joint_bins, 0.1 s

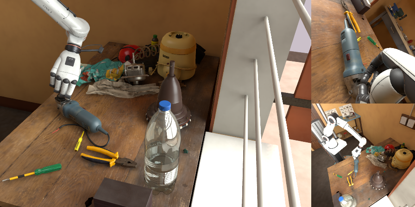R joints -22 40 100 -54 88 101, 509 74 826, -29 1 -96, -7 -100 1, 0, tips 25 56 155, 26 77 157, 9 62 103, -14 57 91, -30 56 83. Torso joints 534. Base. Camera 711 -999 1511, 14 81 -56, 99 -15 3

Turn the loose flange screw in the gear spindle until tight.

135 133 119 138 141 138 0 128 128 128 128 127 128 128 128 126 127 128 126 128 128 127 128 128 128 128
